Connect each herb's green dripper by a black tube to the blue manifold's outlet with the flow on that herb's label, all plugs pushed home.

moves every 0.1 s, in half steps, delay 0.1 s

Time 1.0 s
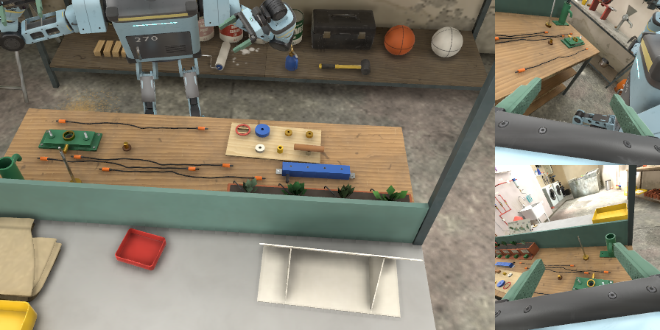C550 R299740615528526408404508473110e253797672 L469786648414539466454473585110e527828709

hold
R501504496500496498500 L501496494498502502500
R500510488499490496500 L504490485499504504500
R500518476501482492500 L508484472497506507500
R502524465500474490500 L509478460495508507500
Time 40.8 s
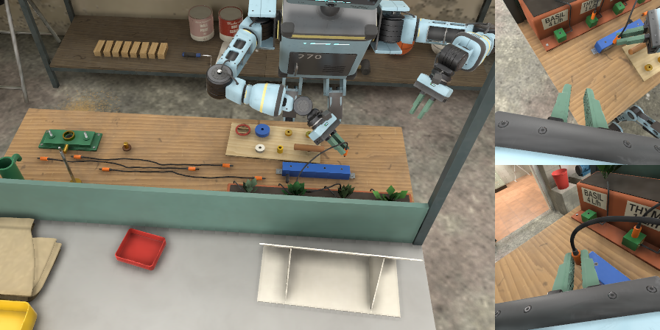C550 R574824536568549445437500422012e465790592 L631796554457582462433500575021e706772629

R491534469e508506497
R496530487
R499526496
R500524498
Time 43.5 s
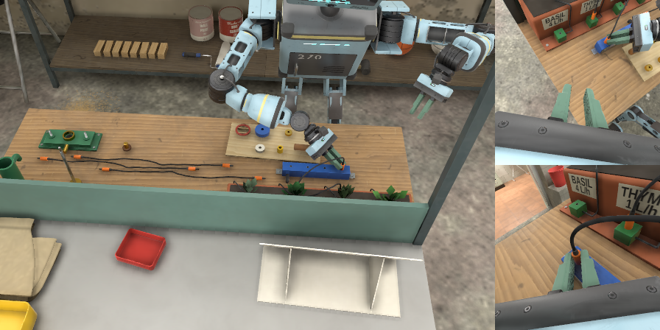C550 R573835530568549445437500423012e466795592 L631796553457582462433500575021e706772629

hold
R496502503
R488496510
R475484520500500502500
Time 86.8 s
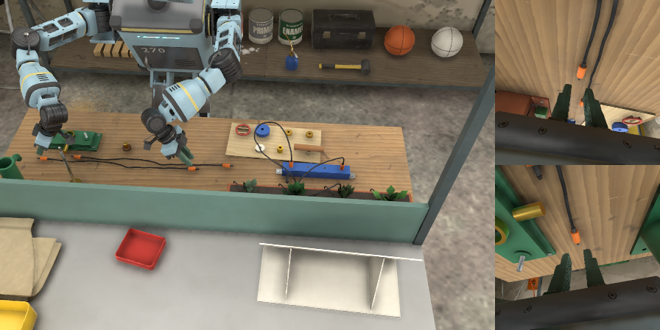C550 R301835551450587504492500400021e294767614 L439836538550587494512500599018e471769587

R500540498500502500500 L500540498
R500534498500502500500 L500536500500498500500
R500526500500502500479 L500526500500498500482
R500514500500500500500e502500500 L500514502
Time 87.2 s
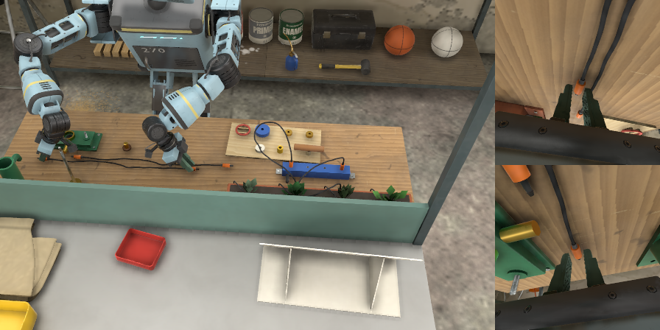C550 R301844550450587505490500401021e295771612 L439845538550586495510500600018e469774587

R500506500e504496497 L500510502
hold
hold
hold
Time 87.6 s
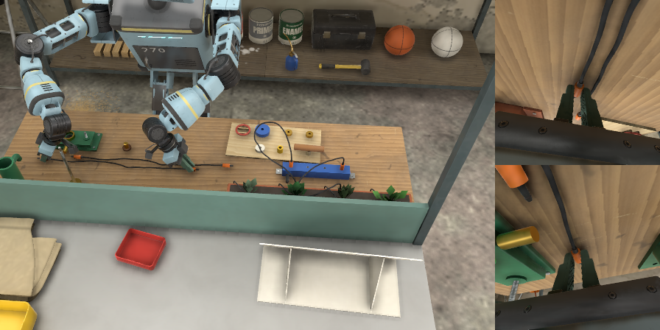C550 R301845550450586505490500401012e296771612 L439846538550586495509501600012e469775587

R504492501499502494500 L500498502499498506500
R507474503496506488500 L499484504498494511500
R511446502491512485500 L499460506495488517500
R517430505488516480500 L497440507492484524500
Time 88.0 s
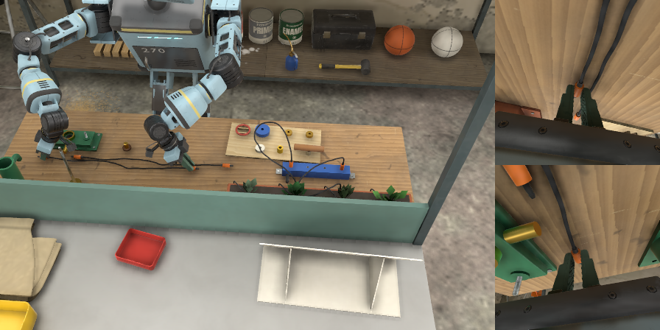C550 R302841551455589504487498401012e294770613 L439844538546589495506502600012e472774587

R522426509486518476500 L497434509490480526500
R526428512486518476500 L498436511490480526500
R533432513486518476500 L498438514490480528500
R537438514486518474500 L501440516490480528500e562468520
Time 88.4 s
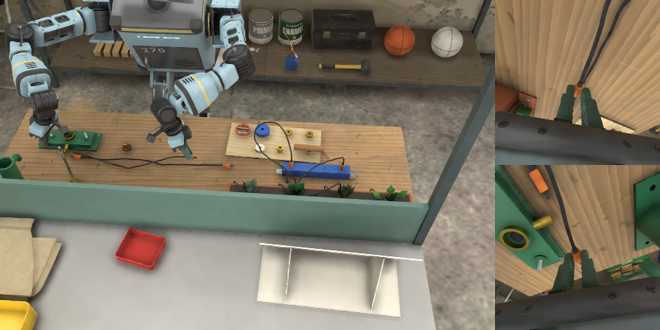C550 R307826553471596499473491404012e288764620 L438830540528596493490510599012e483766589

R541444517487520474500e479480530 L503446520492480528500e561468524
R544448519487520474500 L504448522490480528500e563478524
R550452522486518474500 L504448524490480528500e565482528
R553460524486518476500 L507454527490480528500
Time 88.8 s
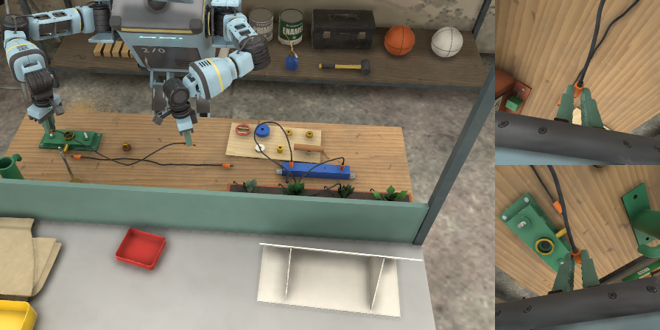C550 R316813557490599492457488410012e283760626 L439818545509599489473513595012e496760594

R555460525486518476500 L505454532490480528500
R557466527487518474500 L508458533490482526500
R560468529486518474500 L510460533490482526500
R563470528486518474500 L510460535490480528500
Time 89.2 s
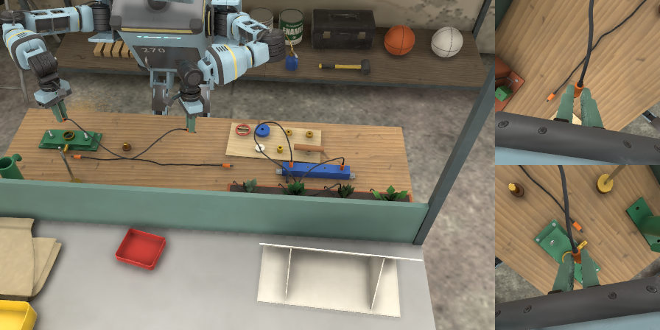C550 R328805562507598481443488419012e279759633 L440808552491598481456514589012e510757600

R563470528486518474500 L511462539492480528500
R564470530487518474500 L513464540492480528500
R562470528487518474500e490492522 L513464540490482528500
R562470528486518474500 L513464540490482526500
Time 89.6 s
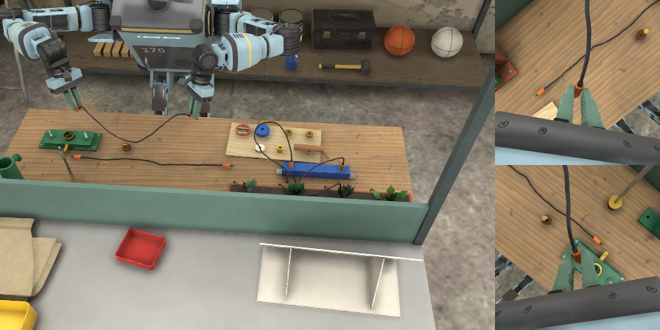C550 R342799569522592469431492428012e275759638 L443800560475592471441509580012e524758610

R558470529486518476500 L513466540490482526500
R551472524488516480500 L512472536492484524500
R539478518491512483500 L511478527493486519500
R528486511494508487500 L507484517496490513500
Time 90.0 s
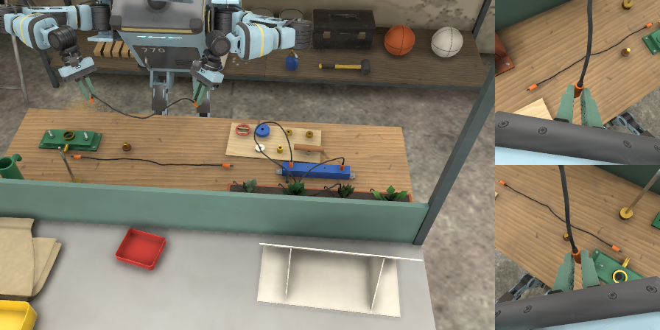C550 R354792575532584456421498438012e274758641 L445793569463584461430502571012e535761620

R513494506 L501492508
hold
R500502500
hold
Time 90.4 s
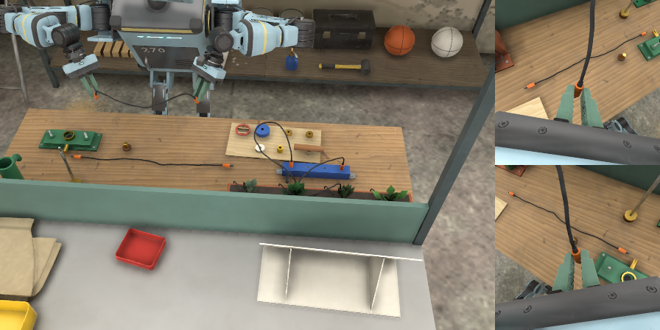C550 R357791576534582454420500440012e274758642 L446791570461582458428500569012e537762624

hold
hold
L500500500
hold
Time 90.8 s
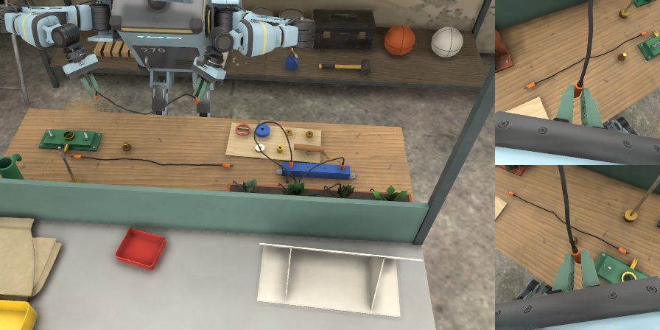C550 R357791576534582454420500440012e274758641 L446791570461582459428500569012e537762624

B500501500
B500503500
B500506500
B500510500
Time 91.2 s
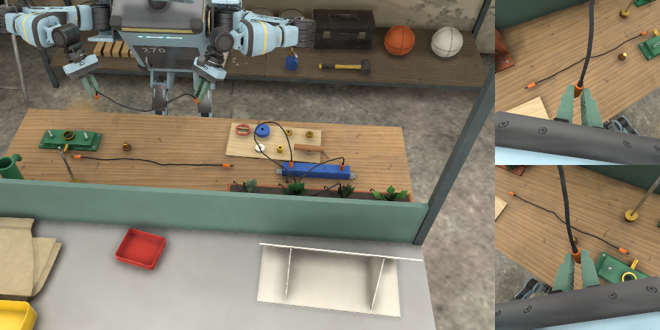C550 R358791576534582454420500440012e274758641 L447791570461582459428500569012e538762623

B500513500
B500516500
B500519500
B500522499
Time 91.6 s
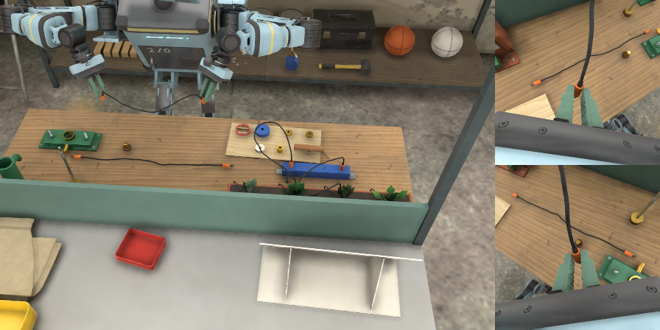C550 R364791575534582454420500440012e279758641 L453791570461582459428500569012e543762623

B500525499
B500527500
B499529500
B499531499
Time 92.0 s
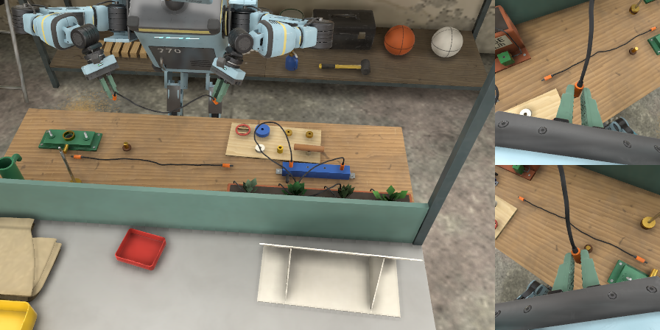C550 R375791575534582454420500440012e290758641 L464791569461582459428500569012e553762622

B500534499
B500535500
B500536500
B500537500
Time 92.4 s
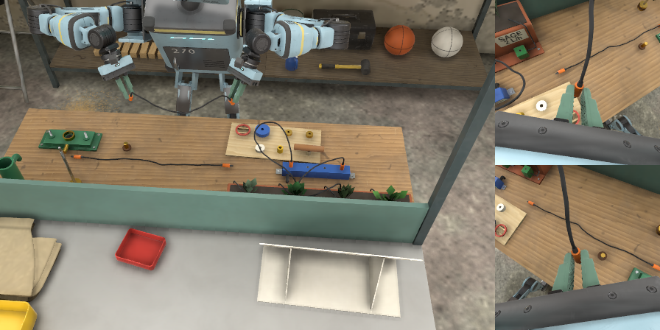C550 R389791574534582454420500441012e304758640 L479791568461582459428500569012e568762621

B500538499
B499539499
B499539499
B500539500
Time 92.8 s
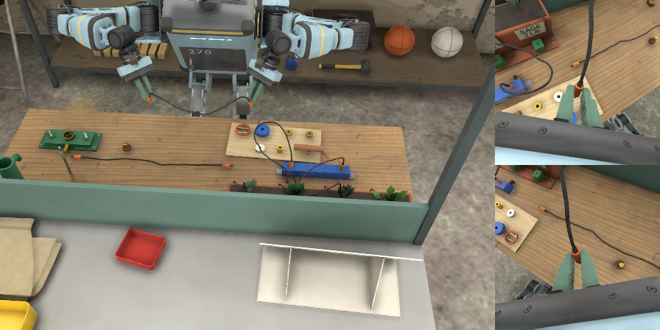C550 R406791573534582454419500441012e321758639 L495791567461582459428500569012e584762620

B500538500
B500538500
B500538499
B500536499
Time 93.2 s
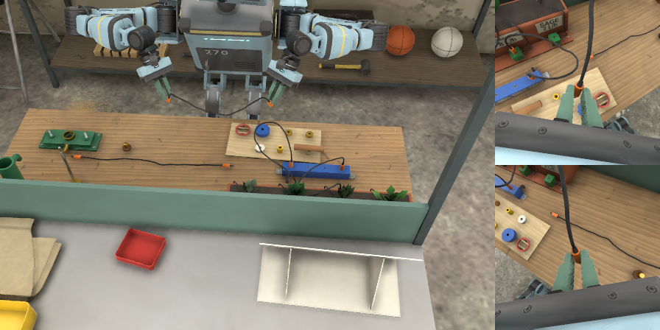C550 R422791572534582454419500441012e338758638 L512791566461582459428500569012e601762619

B499535499
B499533500
B500531500
B500529500
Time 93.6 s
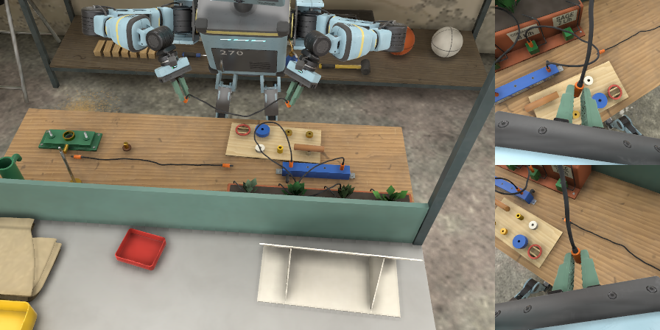C550 R437791571534582454419500441012e353758638 L526791565460582459428500570012e616762618

B500527499
B500524499
B500521500
B500519500
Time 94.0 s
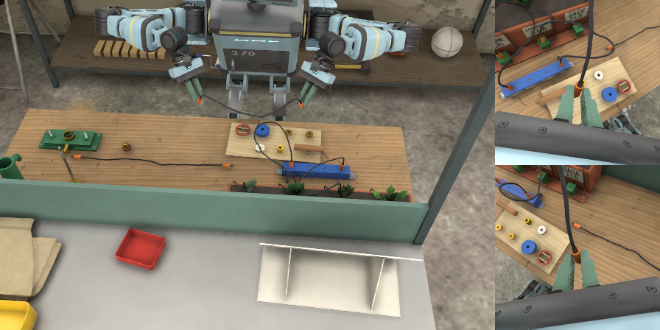C550 R449791570534582454419500441012e365758637 L538791564460582459428500570012e628762616

B500516500
B500512500
B500509500
B500506500
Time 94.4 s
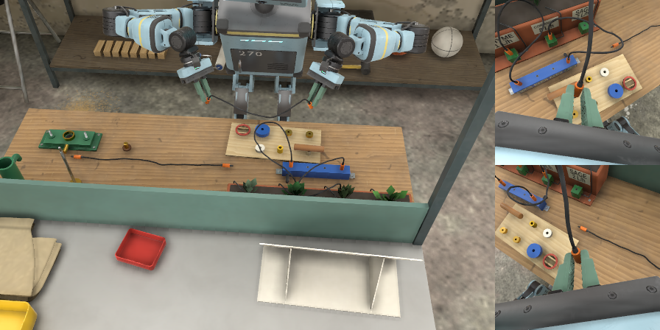C550 R455791570534582454419500441012e372758636 L544791563460582459428500570012e635762616

hold
hold
hold
R507500483498500498500 L504502497496498503500
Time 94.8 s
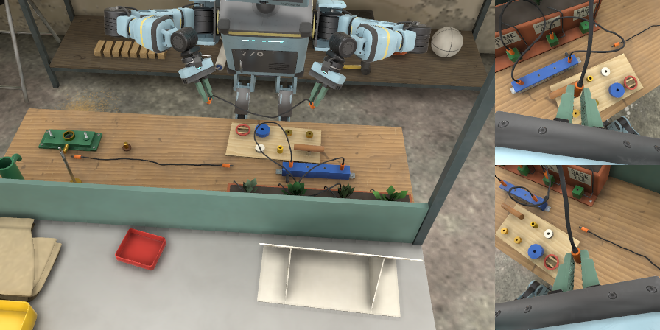C550 R456791570534582454419500441012e373758636 L545791563460582459428500570012e637762616

R522498460493498495500 L509506494495496505500
R535498433491498493500 L517510491491494508500
R540498414488498490500 L518512489487492508500
R547504405486498488500e535502445 L520516485486488511500
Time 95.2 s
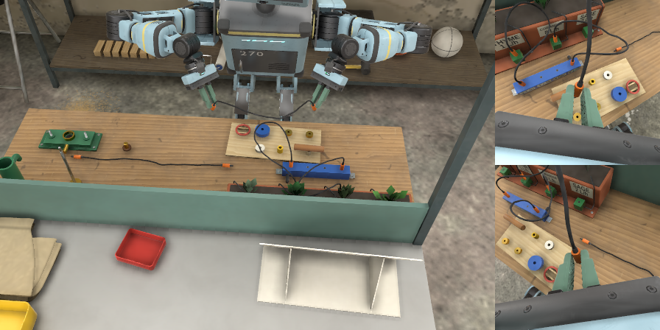C550 R461791559538578450420501440012e376758631 L547793562459578453426501567012e639764618

R549510403482496489500e539506445 L519516483484486513500
R549526405482496487500e537522445 L519516479482486513500
R546544413481496485500e532538450 L516518477482488513500
R538566427479496485500e524548460 L510518476482488513500
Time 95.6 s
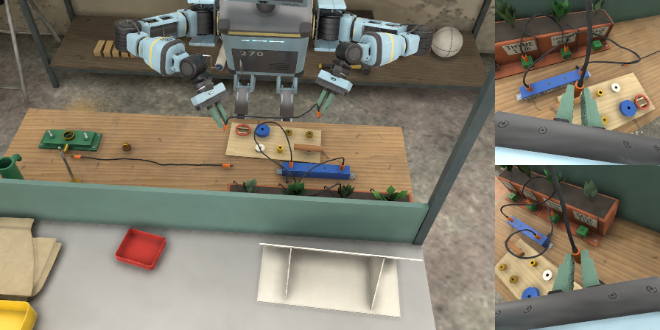C550 R472795539546568443422501438012e385760618 L551796558457568440419502559012e643769624

R531580444479498485500 L506516477482488513500
R524588462484498487500 L503516479484488513500
R518588477486496488500 L501514480488490510500
R512570486488498490500 L497508484489494508500
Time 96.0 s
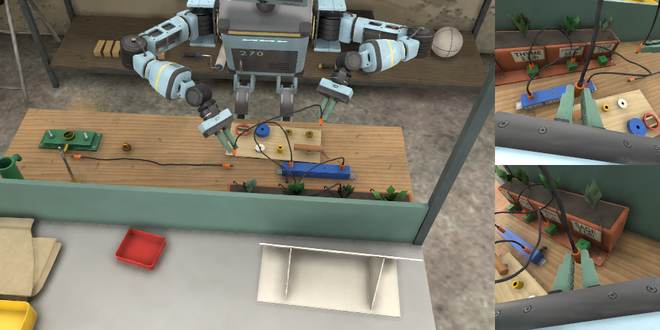C550 R478812527553556436423500436012e389772611 L552800553457555428414501552012e645774627

R507548493493500493500 L496504490493496505500
R504524497e502518498 L497502496
R502508500498500500500e502500498
hold
